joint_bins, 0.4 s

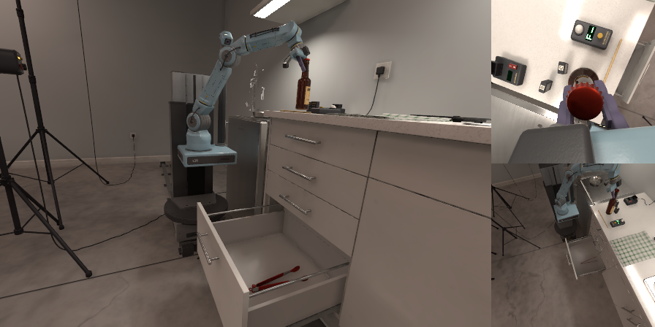R joints -38 25 14 54 -40 87 -5, 503 415 923, 43 26 -87, 50 -87 -1, 30. Torso joints 309. Camera 1413 -293 738, -88 40 -25, 41 91 5

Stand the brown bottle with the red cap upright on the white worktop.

128 129 128 128 127 129 127 1 128
